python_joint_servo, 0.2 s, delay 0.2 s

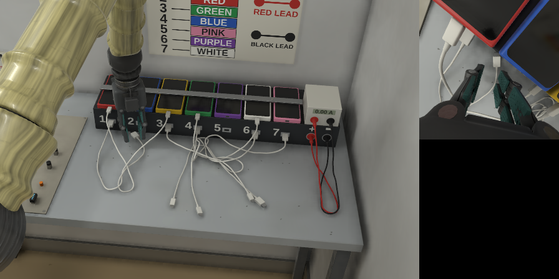R joints 119 0 18 94 -34 -34 1, 756 -75 48, -4 -6 -100, 61 -79 2, 32. Torso joints 725. Base. Camera -232 -666 974, 72 27 -64, 37 -93 3
arm.servo_j([2.082, 0.000, 0.315, 1.644, -0.597, -0.599, 0.025])
arm.gripper.move(0.032)
torso.move(0.725)
base.move(0.000, 0.000, 0.000)

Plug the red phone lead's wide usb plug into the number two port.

arm.servo_j([2.035, -0.058, 0.278, 1.571, -0.541, -0.630, 0.176])
